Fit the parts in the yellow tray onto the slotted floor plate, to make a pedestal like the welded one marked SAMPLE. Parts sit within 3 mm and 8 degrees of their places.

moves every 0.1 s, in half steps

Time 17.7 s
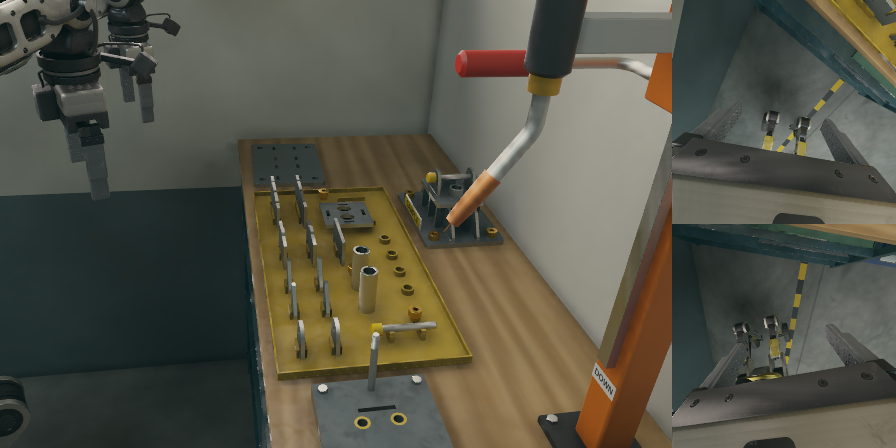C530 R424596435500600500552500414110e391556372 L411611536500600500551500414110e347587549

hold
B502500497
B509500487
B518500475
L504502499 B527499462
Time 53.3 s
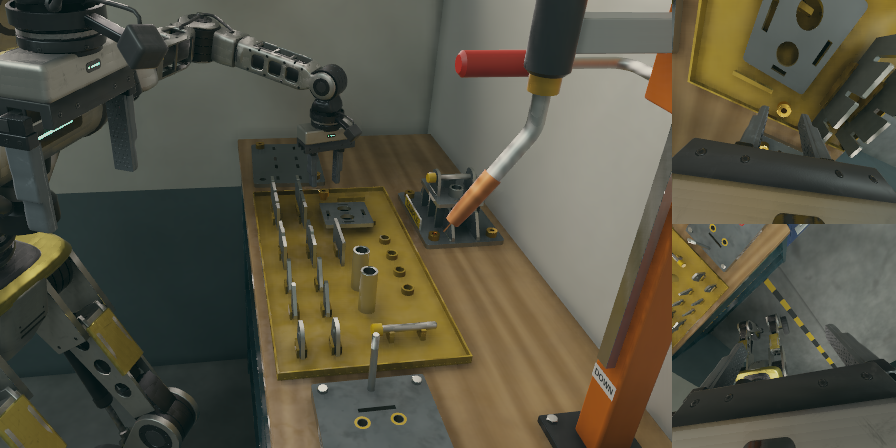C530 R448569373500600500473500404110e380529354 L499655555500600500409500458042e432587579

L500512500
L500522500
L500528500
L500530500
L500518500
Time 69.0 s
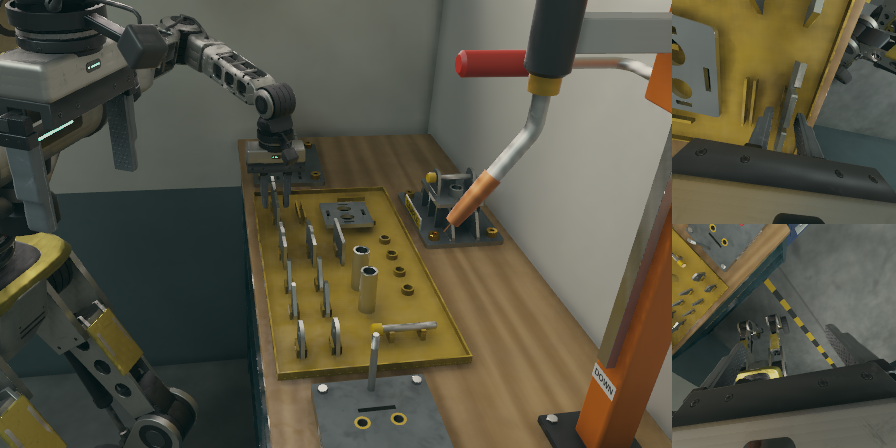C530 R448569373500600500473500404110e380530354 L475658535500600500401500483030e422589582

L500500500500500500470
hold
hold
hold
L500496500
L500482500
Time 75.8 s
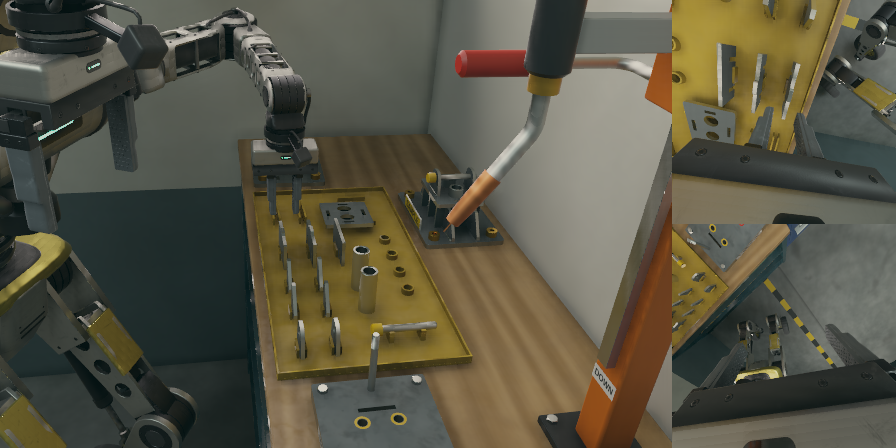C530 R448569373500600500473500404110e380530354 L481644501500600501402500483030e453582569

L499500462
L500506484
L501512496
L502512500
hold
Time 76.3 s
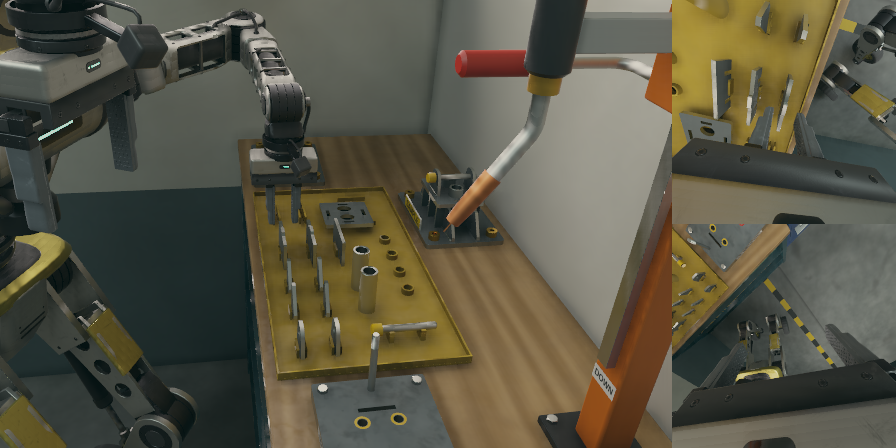C530 R448569373500600500473500404110e380530354 L481646498500600500402500482030e457582565

hold
hold
L500510500
L500524500
L500542500
L500552500
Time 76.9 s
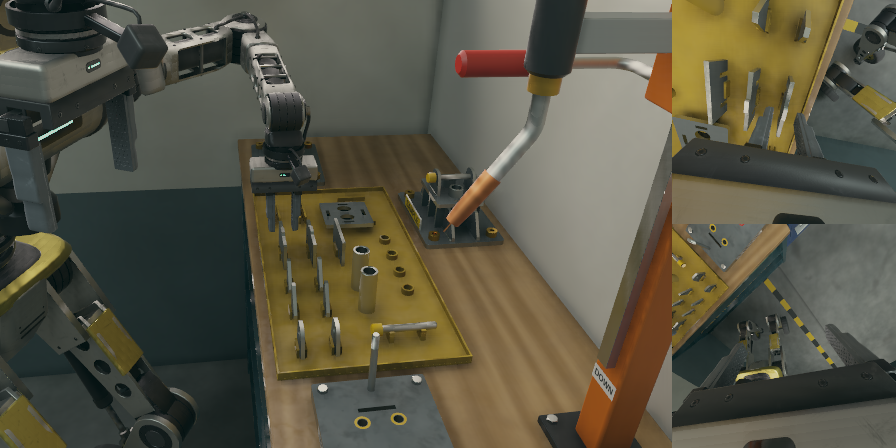C530 R448569373500600500473500404110e380530354 L481651498500600500402500482030e458583565

L500544500
L500530500
L500514500
L500504500
hold
hold
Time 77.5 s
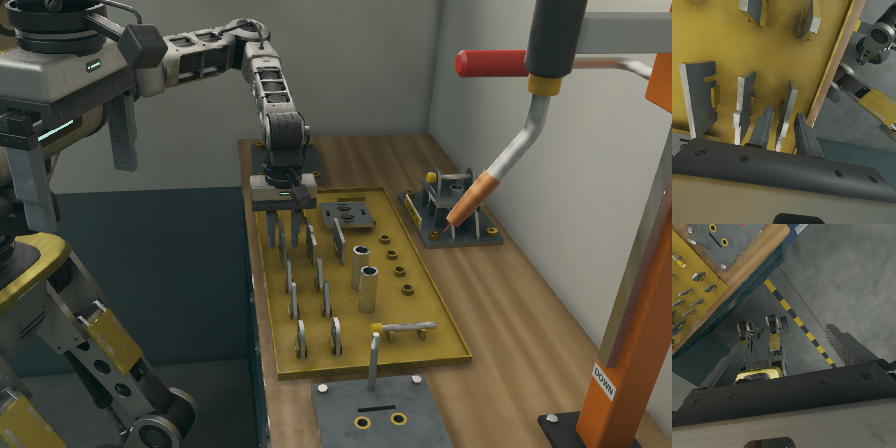C530 R448569373500600500473500404110e380530354 L481658498500600500402500482030e459586564

L500500500500500500470
hold
hold
hold
L500490500
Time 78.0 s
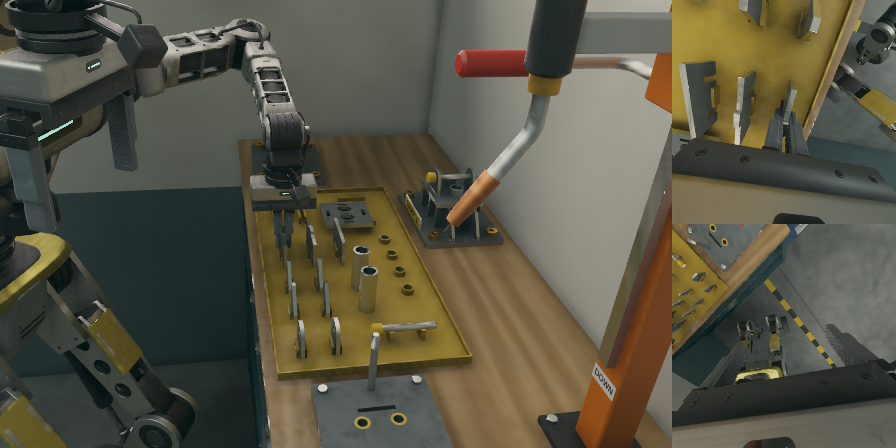C530 R448569373500600500473500404110e380530354 L481658498500600500402500482005e459586564

L500472500
L501446506
L500420514500496500500
L501422536500486500500
L500448566500474500500
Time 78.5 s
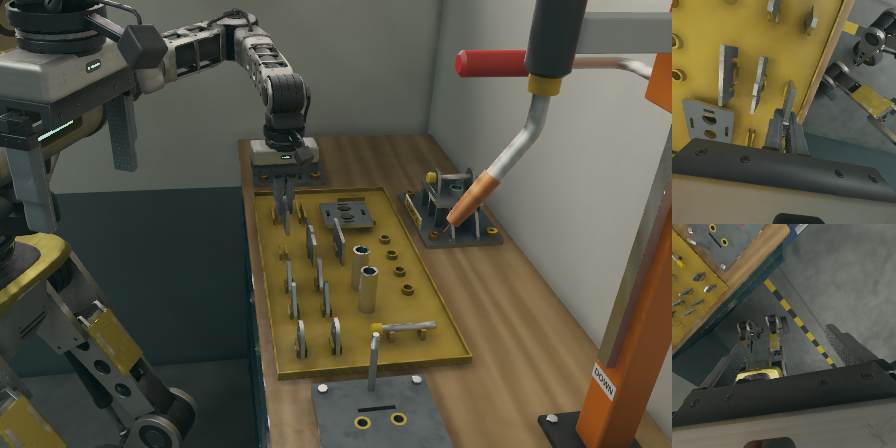C530 R448569373500600500473500404110e380530354 L481643502500600500402500478006e453582568

L500476595500462500500
L501492619500450500500
L500496629500440500500
L499498633502434500500
L497500633502432500500e408526520
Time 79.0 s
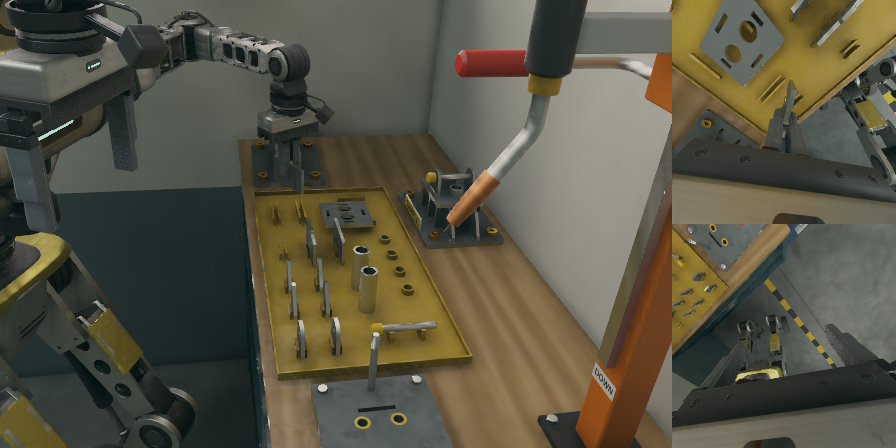C530 R448569373500600500473500404110e380530354 L481640537500600500429500430006e427588581

L495500634502432500500e421528512
L495500632500432500500e432522507
L493500634500432502500e444516503
L491500634502434502500e458510501
L489500632502438500500e470506500
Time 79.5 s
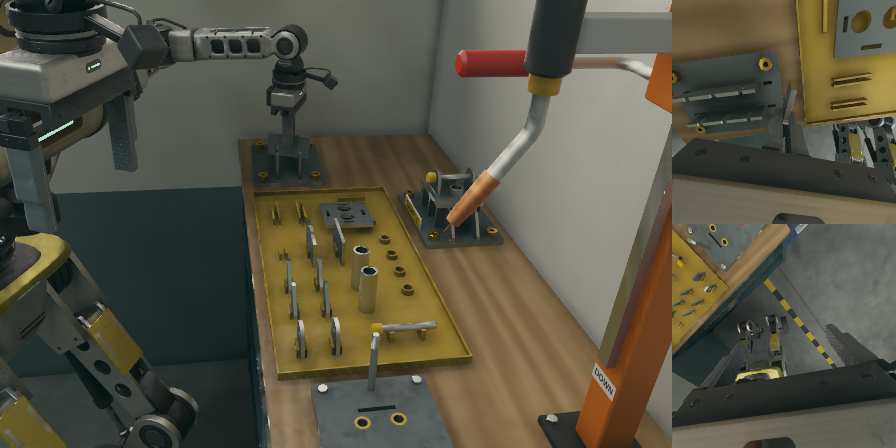C530 R448569373500600500473500404110e380530354 L479640573500600499485499401006e409593583

L487498633502448500500e478506499
L487498633502460500500e492502499
L487500621502472500500e502500500
L491498602502484500500
L495498573
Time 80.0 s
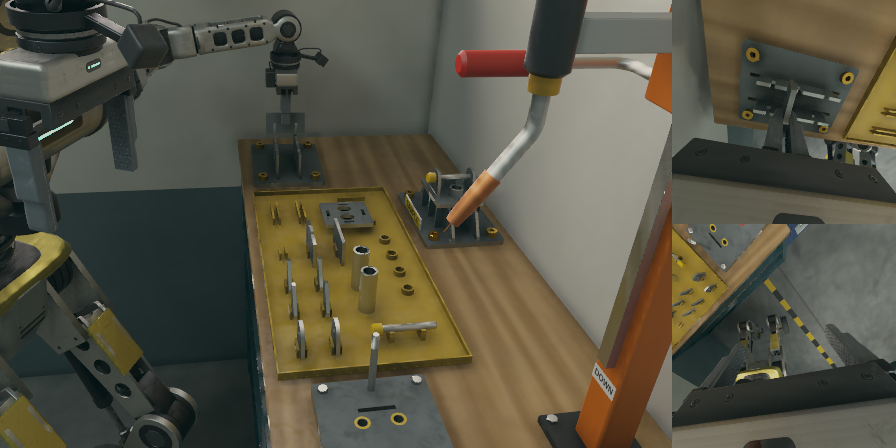C530 R448569373500600500473500404110e380530354 L475640605500600499514499401006e407594583

L497498543
L500502518
L503510506502500500500
L502512502
hold
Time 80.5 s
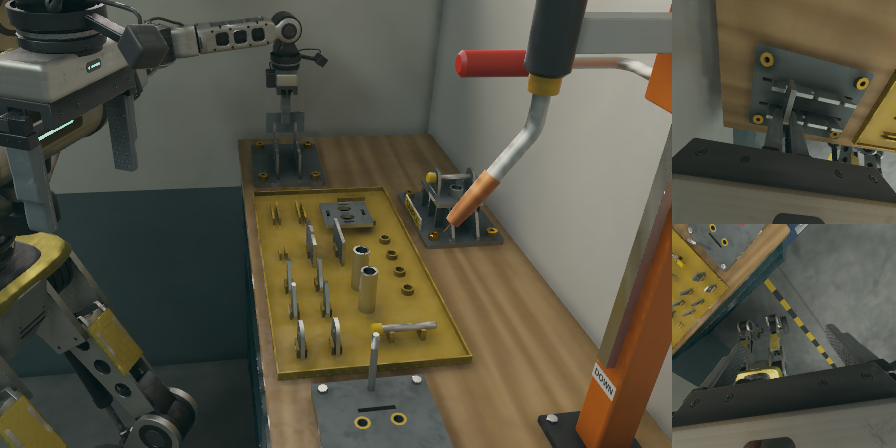C530 R448569373500600500473500404110e380530354 L475642609500600500513500401006e408593583

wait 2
L502500500
L500504500
L500508500
L500510500
L500510500
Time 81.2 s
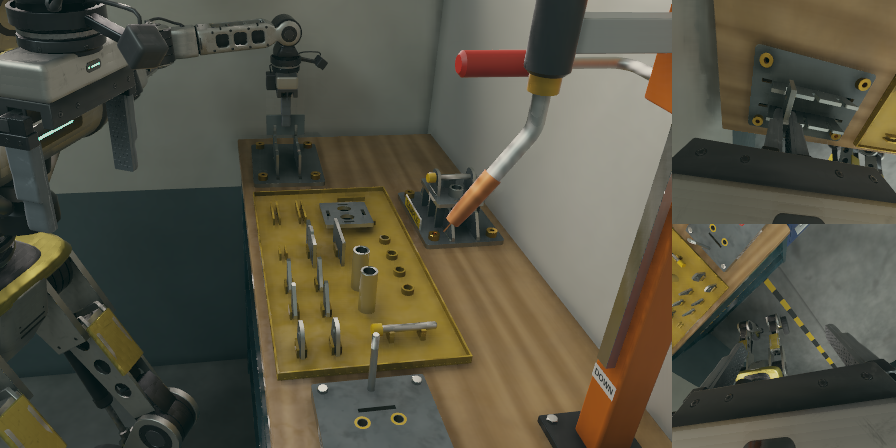C530 R448569373500600500473500404110e380530354 L475644609500600500513500401006e408593583

L500506500
L500506500
L500508500
L498508500
L498508500
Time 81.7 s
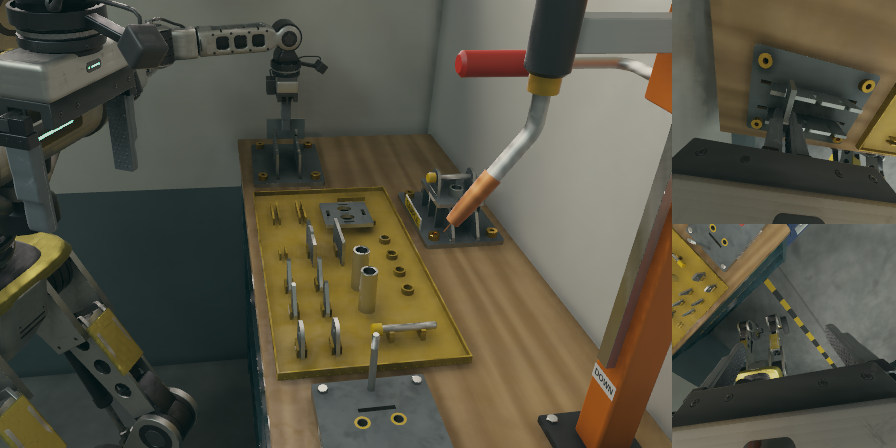C530 R448569373500600500473500404110e380530354 L475646609500600500513500401006e408593583

L500508500
L502510500
L500510498
L500508498
L500508500
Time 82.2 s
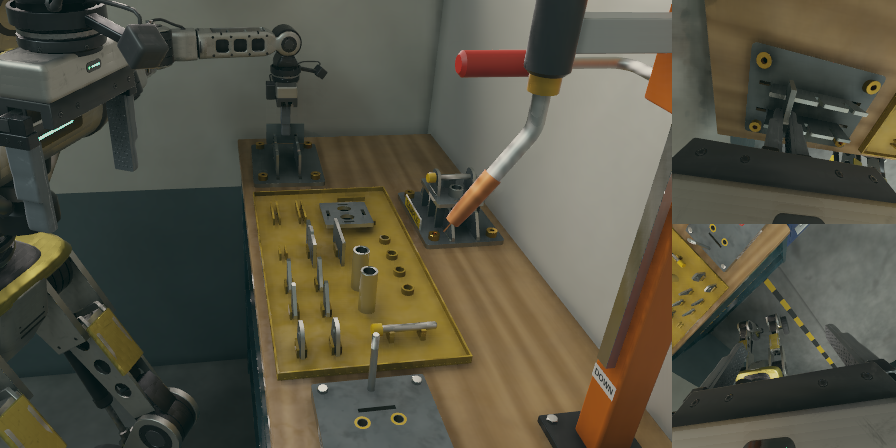C530 R448569373500600500473500404110e380530354 L475649609500600500513500401006e407593583

L500508500
L500508500
L500510500
L500510500
L500508500
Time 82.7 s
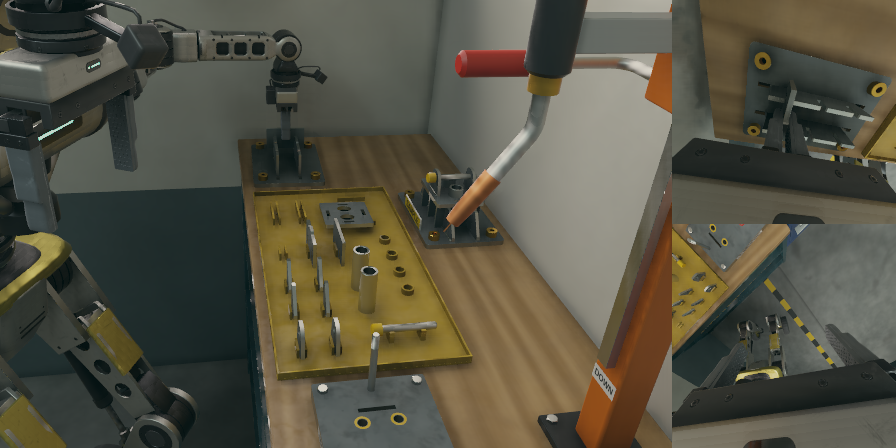C530 R448569373500600500473500404110e380530354 L475652609500600500513500401006e408593583

L500508500
L500510500
L500510500
L500508500
L500508500e502506500
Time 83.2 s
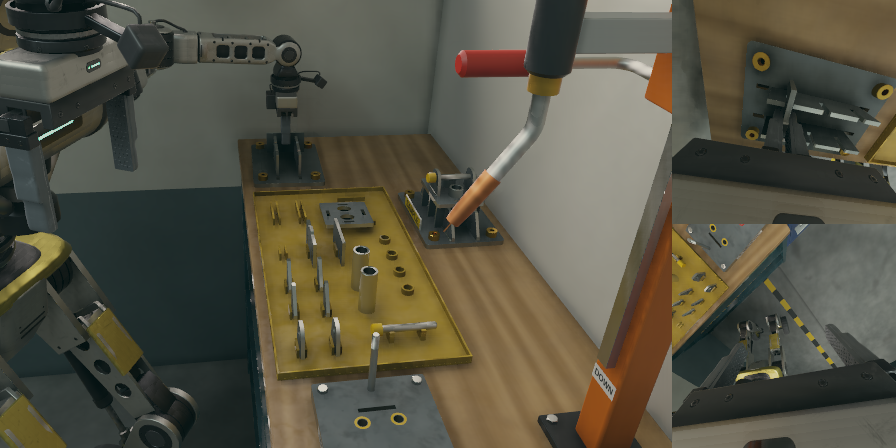C530 R448569373500600500473500404110e380530354 L475655609500600500513500401006e408594583

L500510500e502506500
L500506500e500502500
L500502500e500500500
Le500502500
hold
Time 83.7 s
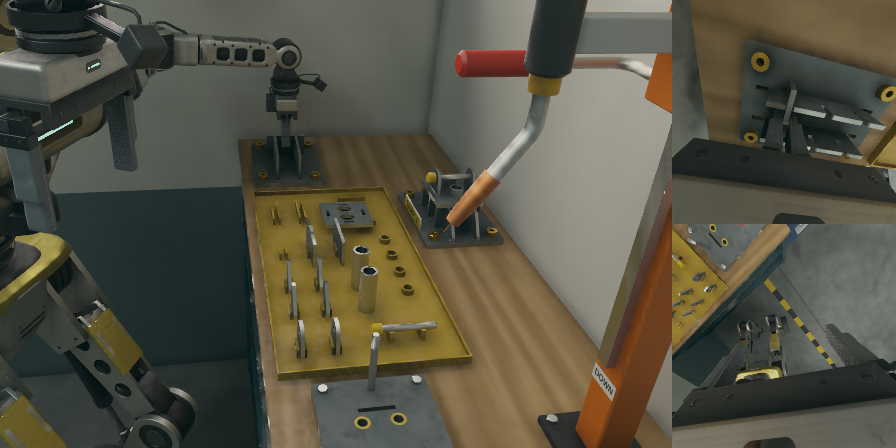C530 R448569373500600500473500404110e380530354 L475657609500600500513500401006e408594583

hold
L500500500500500500524
hold
hold
hold
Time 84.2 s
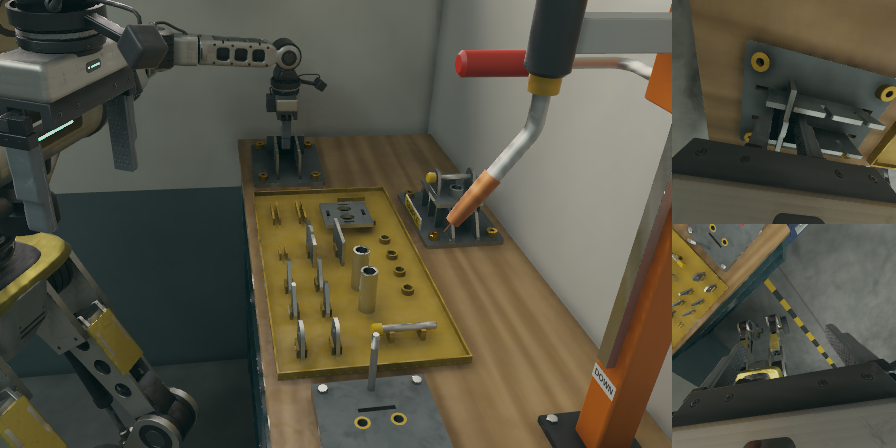C530 R448569373500600500473500404110e380530354 L475657609500600500513500401030e408595583

L500490500
L500474500
L500452500
L500432500
L501438492500502500500
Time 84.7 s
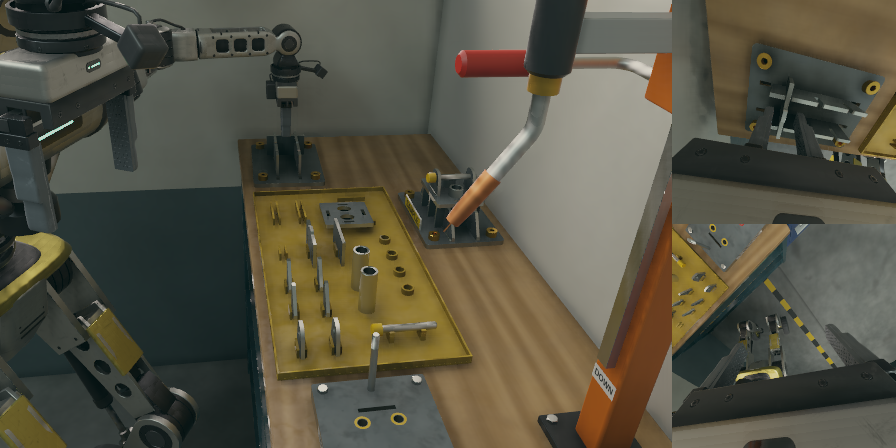C530 R448569373500600500473500404110e380530354 L475647609500600500514500401030e407593583

L505464477500508500500
L515486456500518500500
L523494427500528500500
L530498401500542500500e514502500
L536500385500554500500e520502499
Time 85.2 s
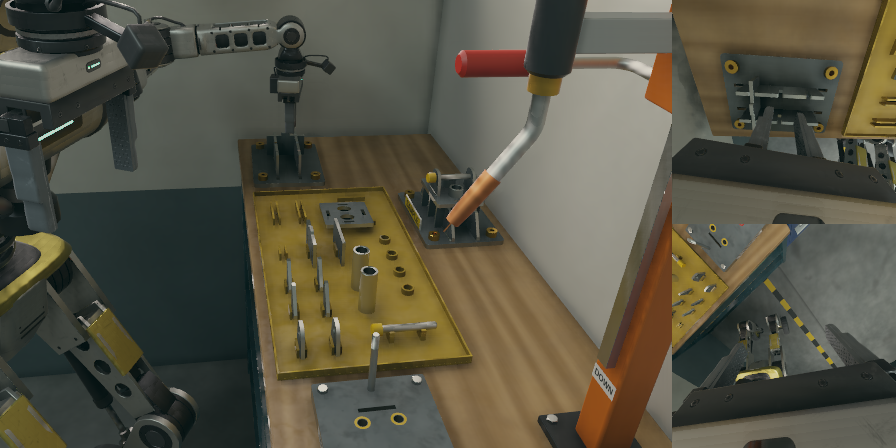C530 R448569373500600500473500404110e380530354 L480641593500600500492500400030e408593583

L539500376500560500500e534494500
L538500374498564500500e548490498
L536502374498568502500
L538500374498568500500
L536500374498566500500
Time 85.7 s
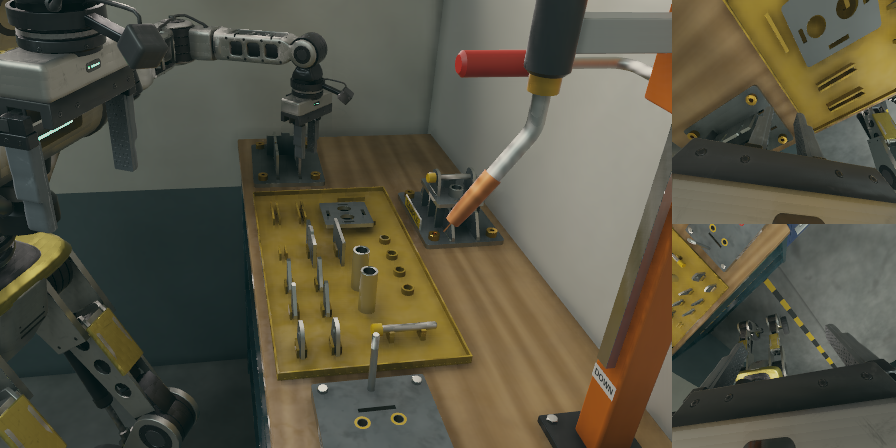C530 R448569373500600500473500404110e380530354 L490642559500600500436500424030e422590582

L537500376500566500500
L539500376500564500500
L538500374498558500500
L538500374498548500500
L539500378498538498500e591472442
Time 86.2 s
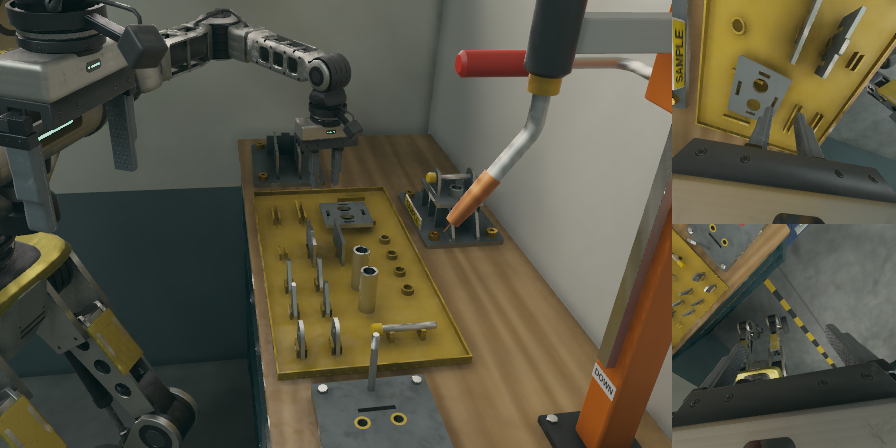C530 R448569373500600500473500404110e380530354 L500642525499600500405500470030e447584573

L534500389498526498500e581474439
L529498408500512498500
L520506433500504500500
L512518464
L504526485
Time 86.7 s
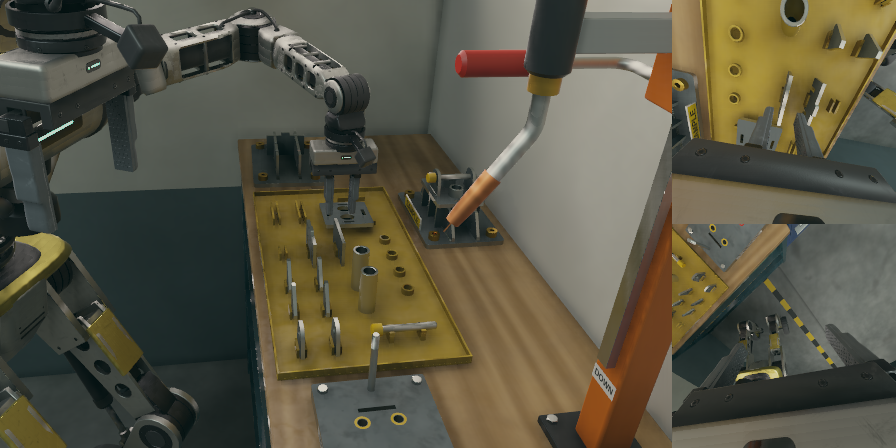C530 R448569373500600500473500404110e380530354 L507643503500600500401500483030e463580559

L501526496
L500520500
hold
hold
hold
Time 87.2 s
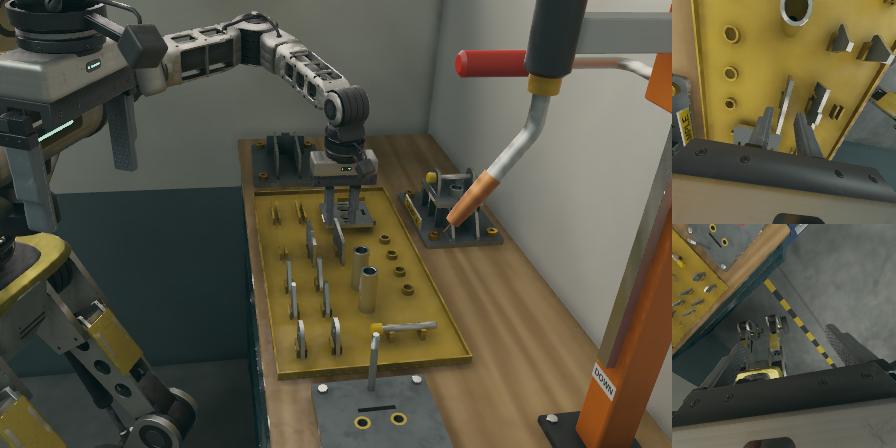C530 R448569373500600500473500404110e380530354 L507648502500600500402500482030e464581559

L500510500
L500522500
L500536500
L500546500
L500542500
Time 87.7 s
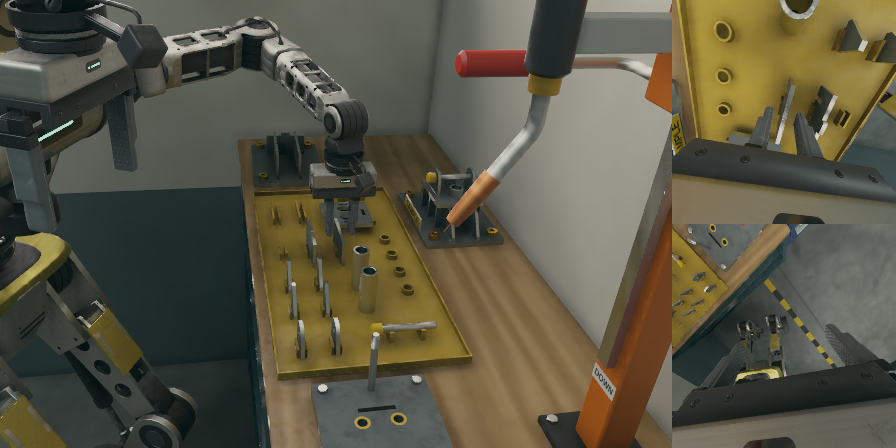C530 R448569373500600500473500404110e380530354 L507655502500600500402500482030e464584558

L500528500
L500512500
hold
hold
L500500502500502500470
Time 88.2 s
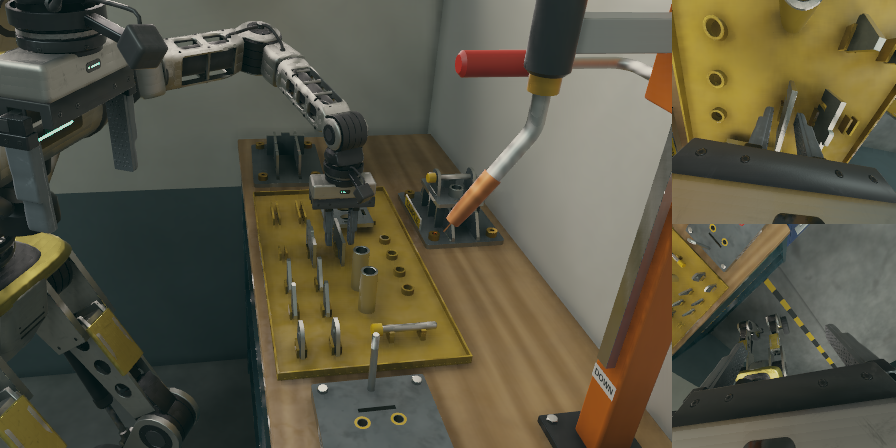C530 R448569373500600500473500404110e380530354 L507658502500600500402500482030e465585558

hold
L500500500
hold
L500496500
L500480500
L500458500500498500500
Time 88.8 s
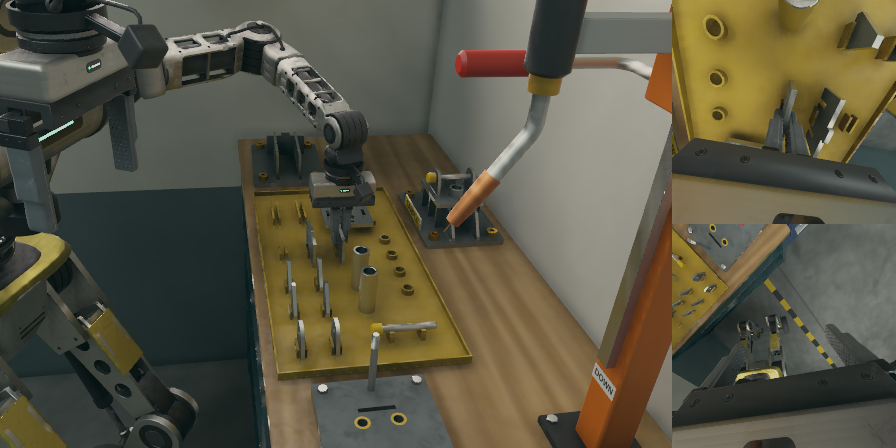C530 R448569373500600500473500404110e380530354 L507657502500600500401500483005e464585558

L497432508500494500500
L493416523500490500500e477474523
L483434555500476500500e455480542
L474464582500462500500e437500556
L465486607500446500500e419516563
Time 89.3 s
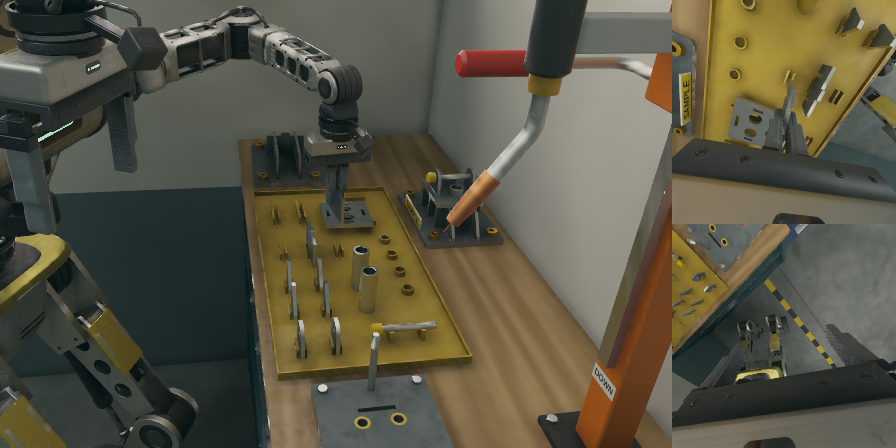C530 R448569373500600500473500404110e380530354 L503641514500600500406500465005e455581567

L461496622500434502500e407520562
L458500628500426502500
L458500630500422500500
L458500630502420500500
L458500628502420502500
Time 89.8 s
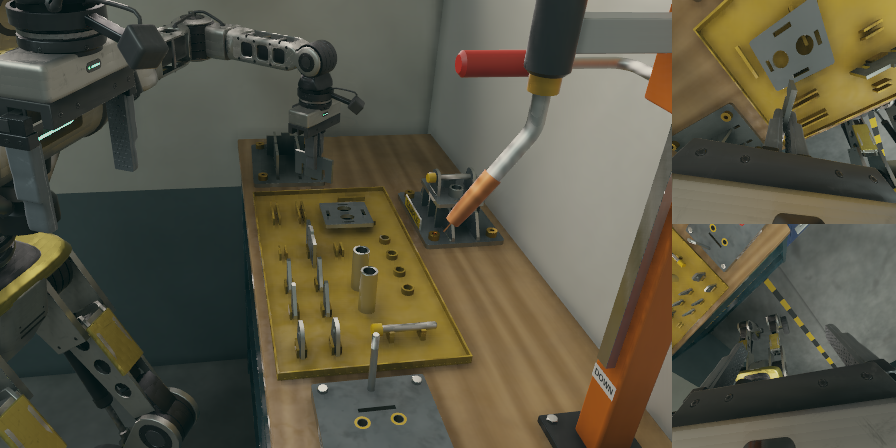C530 R448569373500600500473500404110e380530354 L492641548500600500451500413005e428588581

L458498628500424502500e417524515
L460498630500432500500e428528507
L460500628500444500500
L459500624502458500500
L464500611502474500500
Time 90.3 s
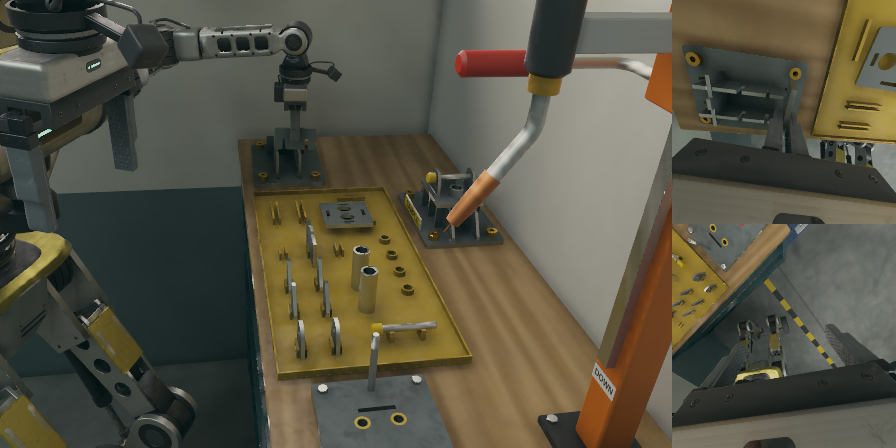C530 R448569373500600500473500404110e380529353 L481641584500600499508499400005e409594583

L473498588502488500500
L483498559502496500500
L492500531
L497506510
L500512502
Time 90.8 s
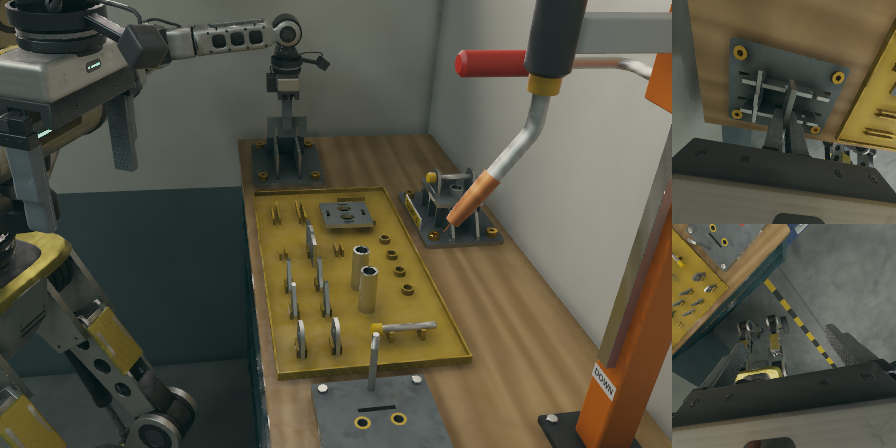C530 R448569373500600500473500404110e380529353 L476641598500600500514500401005e406594583

hold
hold
hold
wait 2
L500500500
L500504500
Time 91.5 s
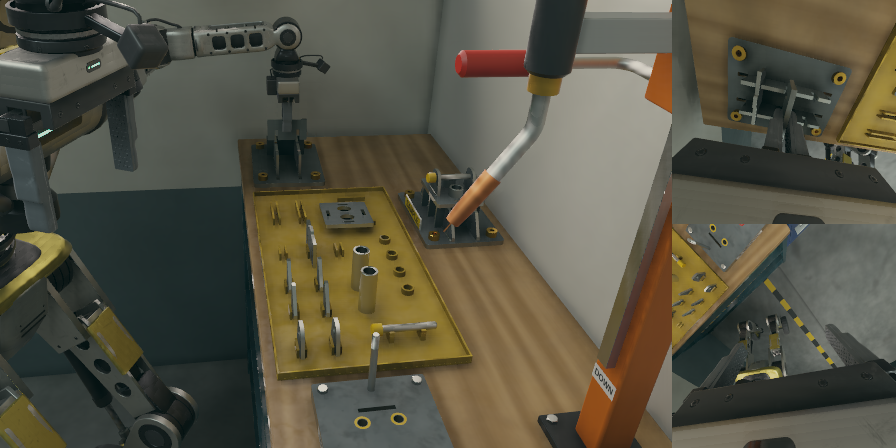C530 R448569373500600500473500404110e380529353 L477643598501600500514500401005e406594583

L498506500
L498506500
L500506500
L500506500
L500506500
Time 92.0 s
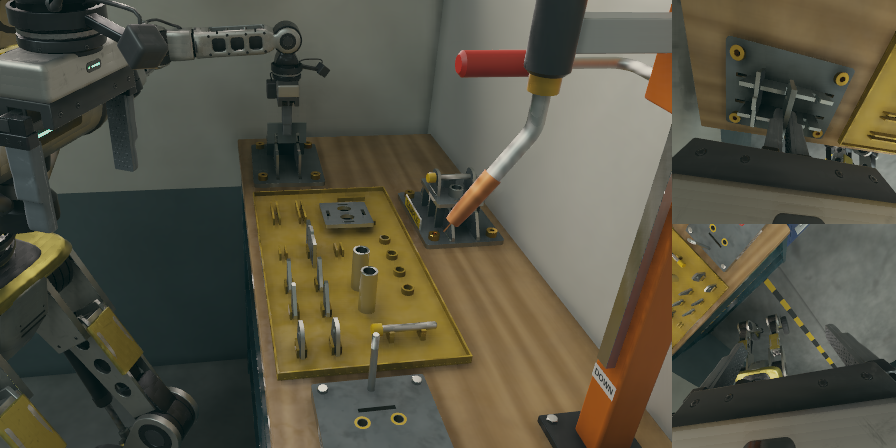C530 R448569373500600500473500404110e380529353 L476645598500600500514500401005e406594583

L500504500e500508500
L500506498
L500506500
L500508500
L500510500
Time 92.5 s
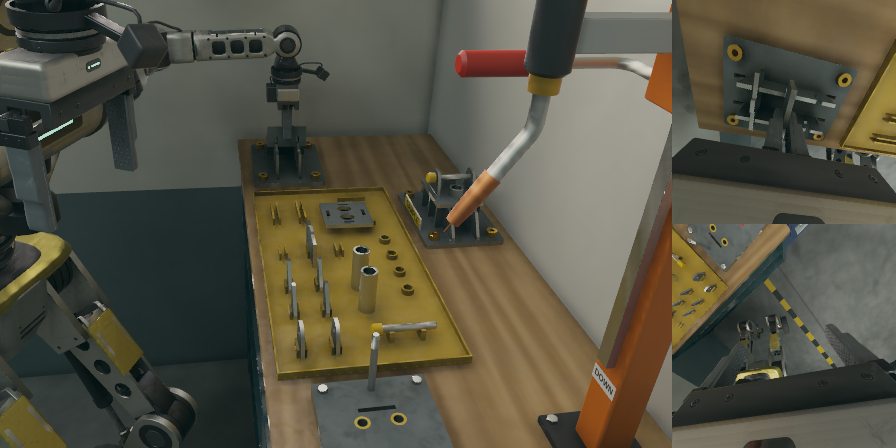C530 R448569373500600500473500404110e380530354 L476647598500600500514500401005e405595583

L500510500
L500508500
L500508500
L500510500
L500510500
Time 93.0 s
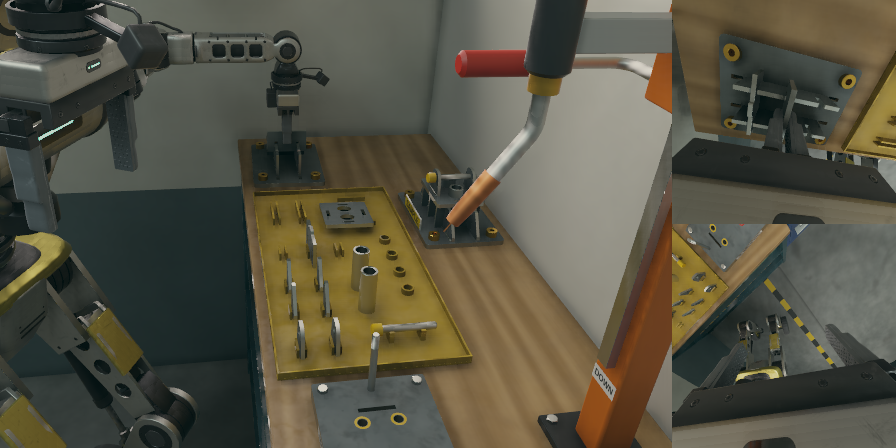C530 R448569373500600500473500404110e380530354 L476650598500600500514500401005e405595583

L500508500
L500508500
L498510500
L500510500
L500510500
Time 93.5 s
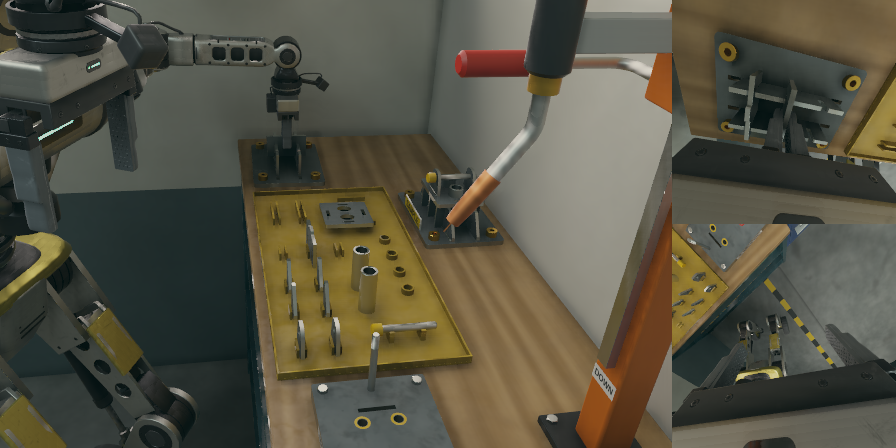C530 R448569373500600500473500404110e380530354 L476653598500600500514500401005e405595583

L500508500
L500508500
L500508500
L500510500
L500510500
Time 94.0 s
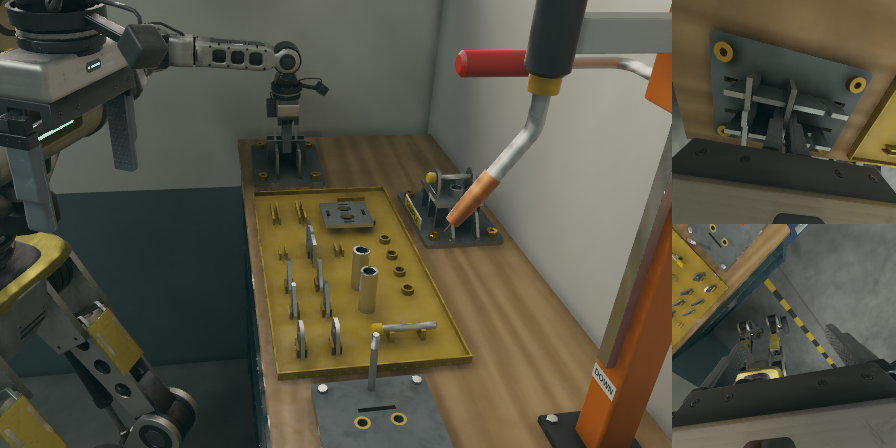C530 R448569373500600500473500404110e380530354 L476656598500600500514500401005e406595583

L500508500
L500506500
hold
hold
L500500500500500500524
hold
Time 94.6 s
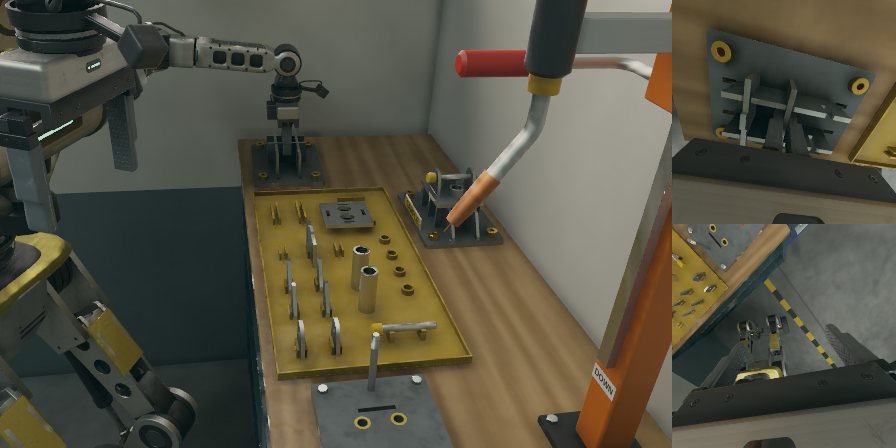C530 R448569373500600500473500404110e380530354 L476657598500600500514500401007e406595583

hold
hold
L500498498
L500484498
L500464500
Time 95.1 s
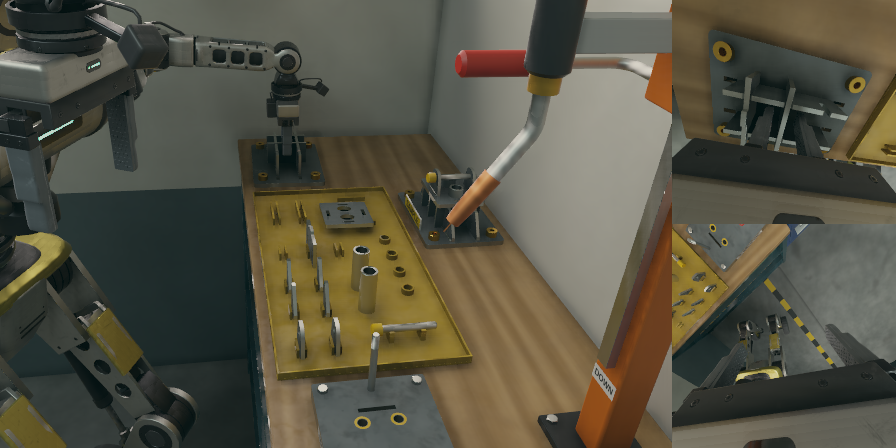C530 R448569373500600500473500404110e380530354 L476654598500600500514500401029e406595583

L500442500e500502500
L499430496500502500500e500500500
L503446477500510500500e502502500
L508474455500520502500
L517490425500534502500
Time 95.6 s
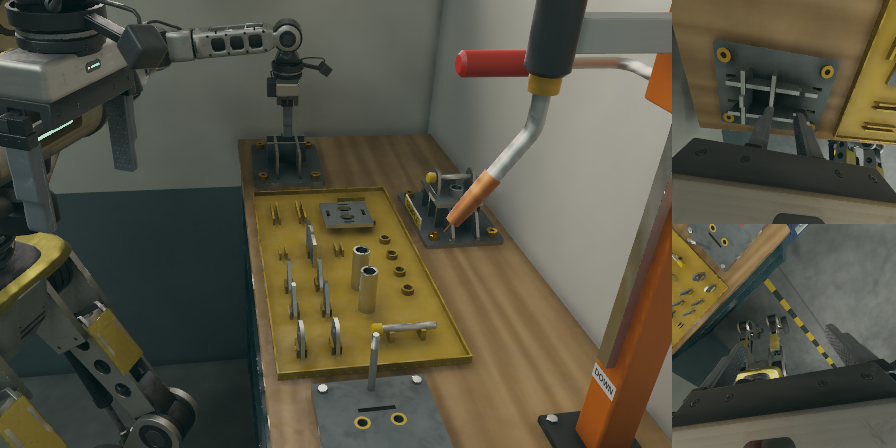C530 R448569373500600500473500404110e380530354 L478642591500600500503500400029e406595583

L519498399500546500500
L521500382500560500500
L522500374498570500500
L524500372498576500500e552492497
L522502372500578500500
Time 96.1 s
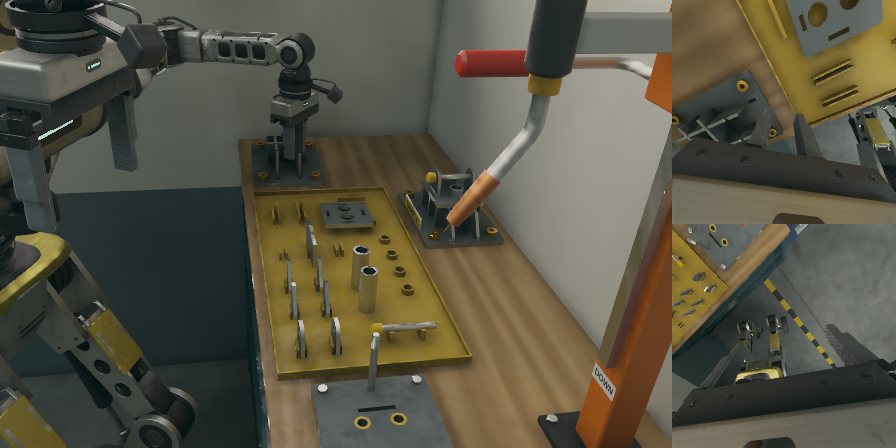C530 R448569373500600500473500404110e380529354 L483642561500600500450500413029e414592583

L524500372500578500500
L524500372498576502500
L524500374498570500500
L524500372498562500500
L522500374498548500500
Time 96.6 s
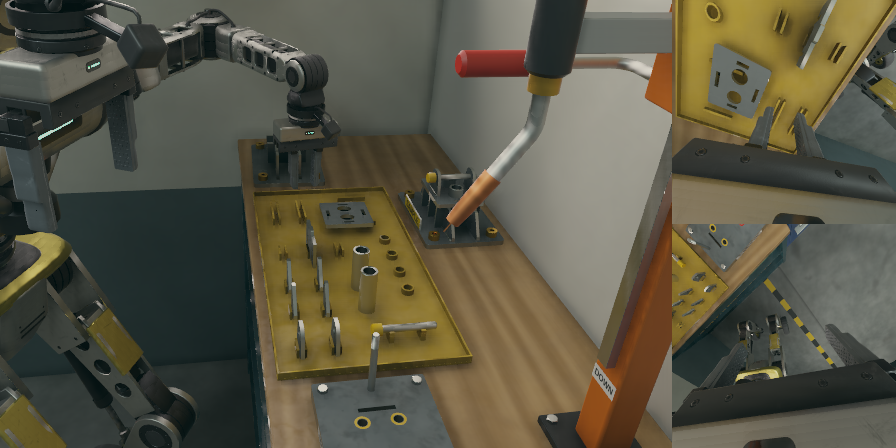C530 R448569373500600500473500404110e380529354 L490642523500600501405500469029e439585577

L523500378498536500500
L519500397498520498500e581476443
L516500419500508498500
L510504450500502500500
L505510473
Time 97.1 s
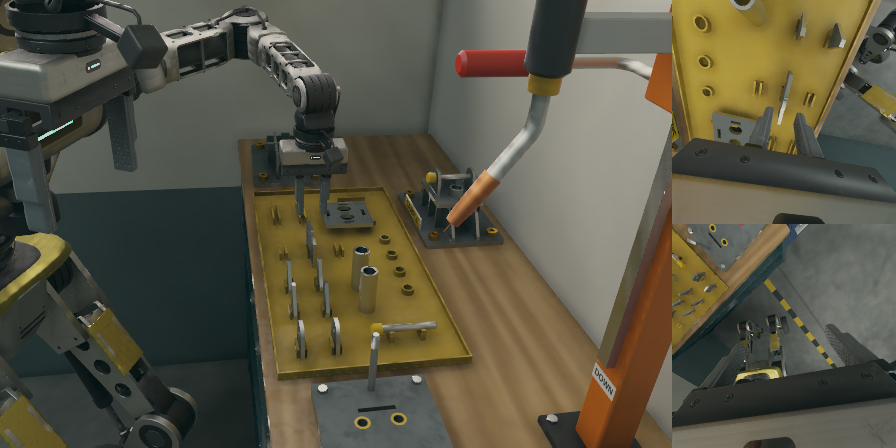C530 R448569373500600500473500404110e380530354 L494642501500600501401500483029e459580563

L503516492
L500520500
L500514500
hold
hold
hold
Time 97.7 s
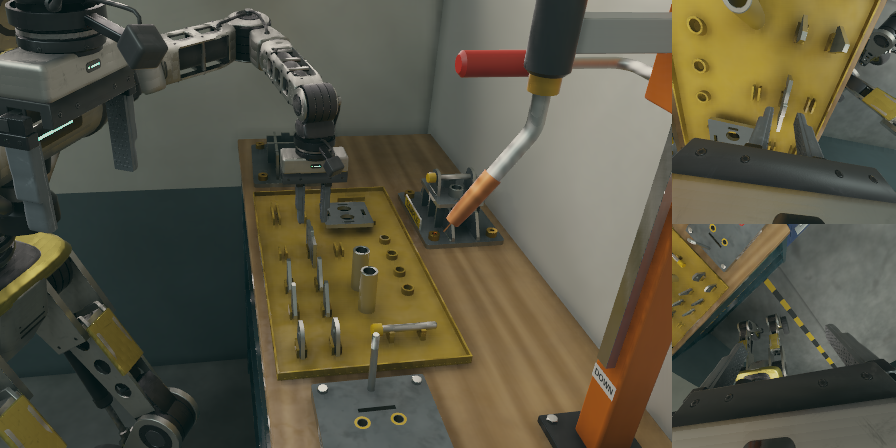C530 R448569373500600500473500404110e380530354 L494646500500600500402500483029e460581562

L500510502
L500524502
L500542502
L500552500
L500546500
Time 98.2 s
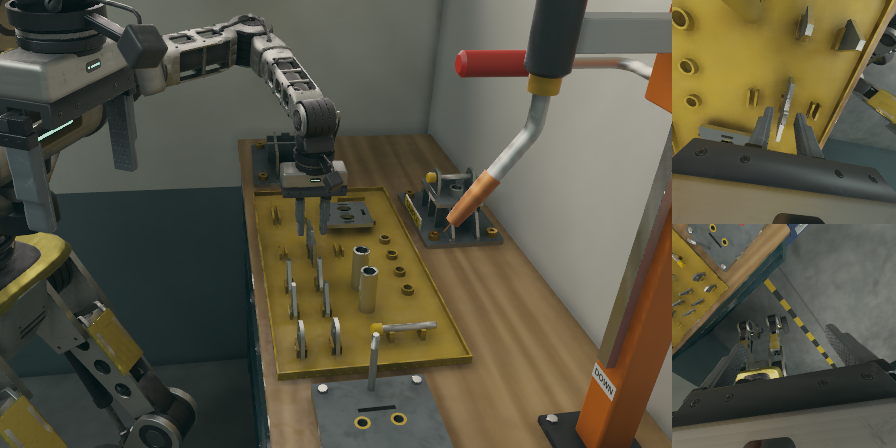C530 R448569373500600500473500404110e380530354 L494654500500600500402500482029e461584562

L500530500
L500514500500502498500
hold
hold
hold
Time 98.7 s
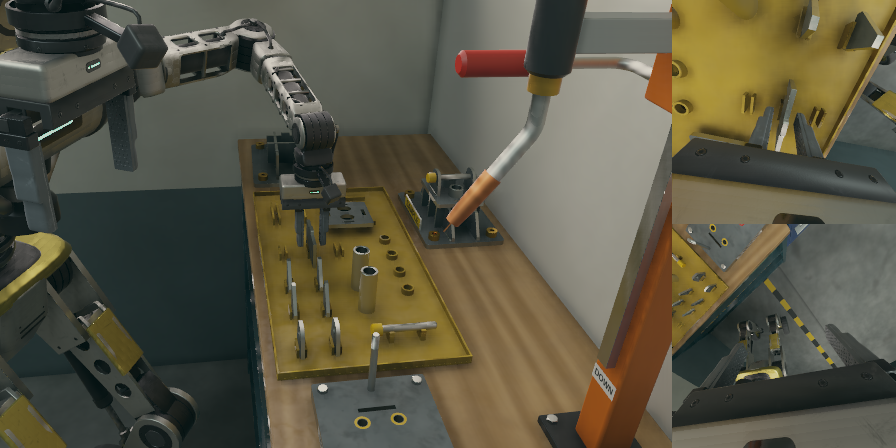C530 R448569373500600500473500404110e380530354 L494658500500600500401500483029e461585562

L500500500500500500470
hold
hold
hold
L500490500
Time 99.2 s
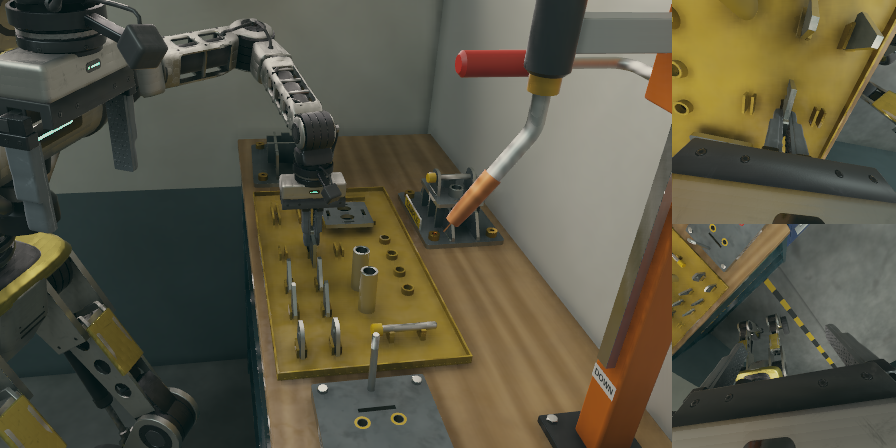C530 R448569373500600500473500404110e380530354 L494658500500600500401500483005e461585562

L500470500
L501442506500496500500e489478509
L496418517500490500500e478472519
L491424541500478500500
L485452572500462502500
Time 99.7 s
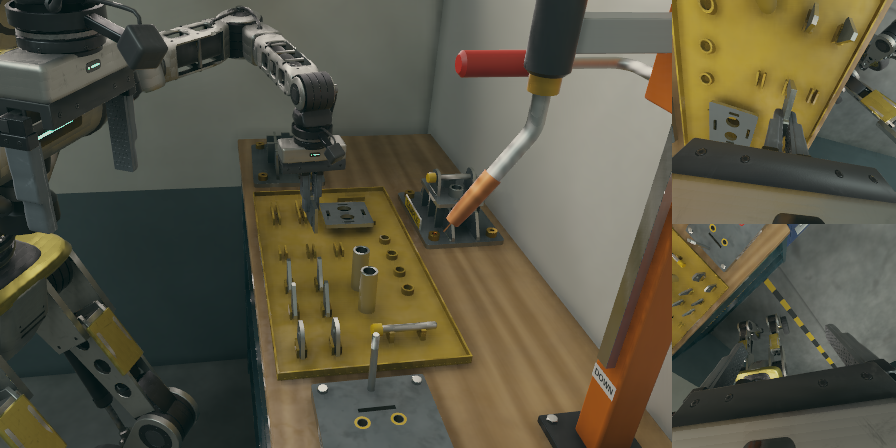C530 R448569373500600500473500404110e380529354 L493642507501600500404501471006e456581566

L481478603500444502500
L477492624500426500500
L475498634500414500500
L473500637500408500500
L475500636502408500500e402534525
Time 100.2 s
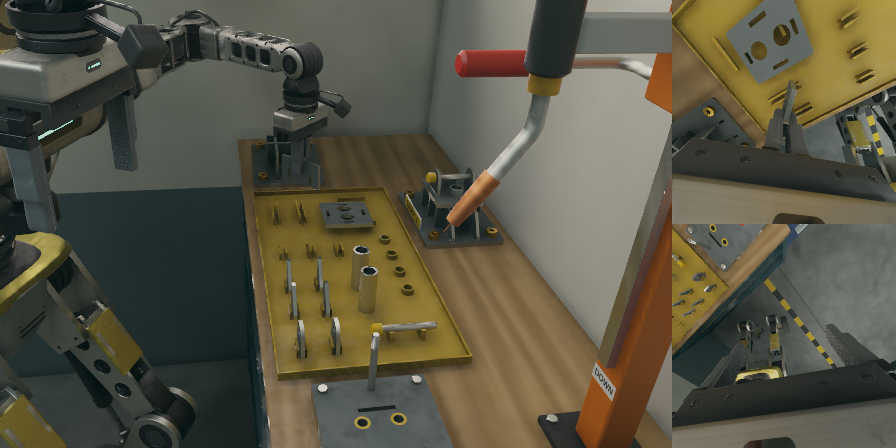C530 R448569373500600500473500404110e380529353 L486640542500600499451500413006e428587581

L475500636502410502500
L475500634500420502500
L475500636500434500500
L476500628502454500500e452518500
L480500609502472500500e467516498
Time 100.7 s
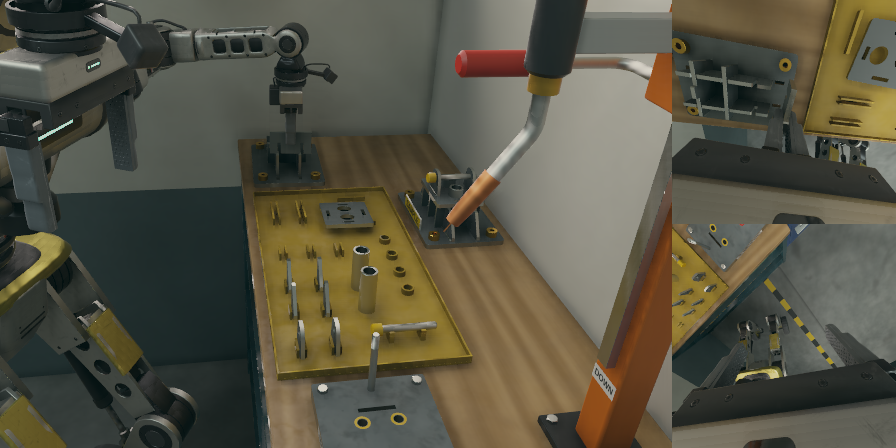C530 R448569373500600500473500404110e380530354 L479640577500600499510499400006e409594583

L486498580502486500500
L492498547
L497504523
L501510508
L502510502
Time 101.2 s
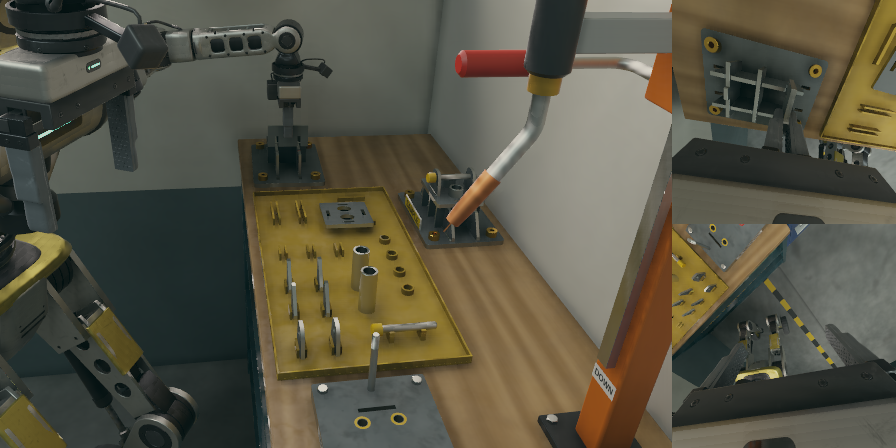C530 R448569373500600500473500404110e380529353 L478642587500600500514500401006e406595583

L502504500
hold
L500500498
hold
hold
L500502500
